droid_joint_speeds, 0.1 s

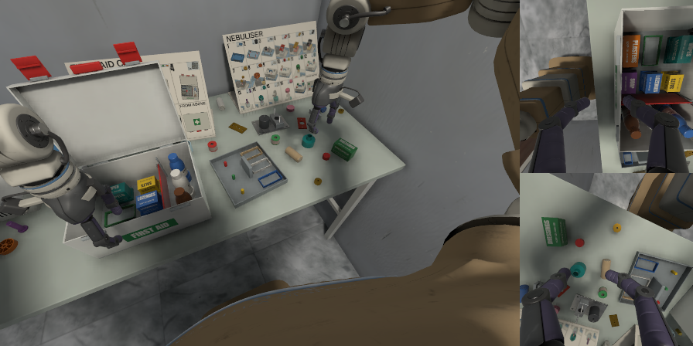R joints 119 34 -131 82 -70 26 24, 450 -361 174, 0 0 -100, -35 94 0, 52, tips 0 -63 146, 0 6 145. L joints 123 19 -122 113 -60 20 2, 357 176 173, 0 0 -100, 100 0 0, 49, tips 0 33 146, 0 -32 146. Torso joints 555. Base. Camera 88 -32 566, 56 -23 -80, -38 -92 0

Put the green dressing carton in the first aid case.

[0.00, 0.00, 0.01, 0.01, 0.00, 0.00, 0.01, 0.59, 0.000, 0.000, 0.000, 0.000, 0.000, 0.000, 0.00, 0.01, 0.00, 0.01, 0.00, -0.01, 0.00, 0.61, 0.000, 0.000, 0.000, 0.000, 0.000, 0.000, 0.000, -0.001, -0.247, 0.00]
